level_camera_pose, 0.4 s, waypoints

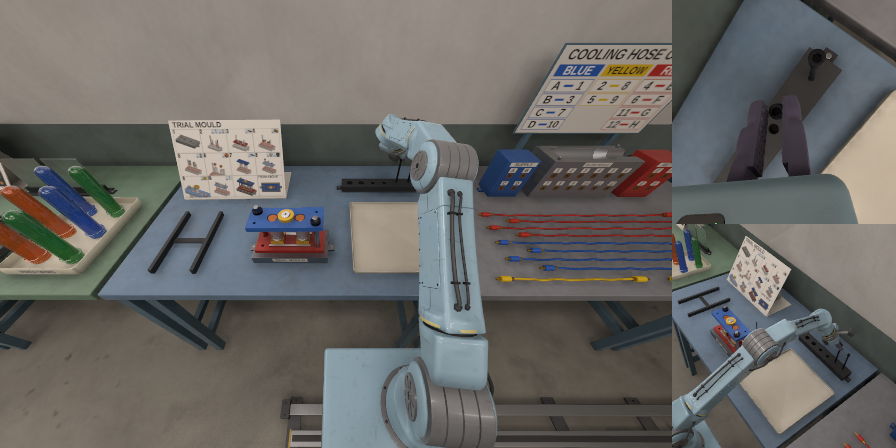R 262 466 785, 44 76 47, 72 1 -69, 14. Base. Head 0 47. Camera 617, 0 73 68, 100 0 0
R565616446544576547572501431014 B500500500 E500500

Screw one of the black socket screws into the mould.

R565616446544576547572501431000 E499500
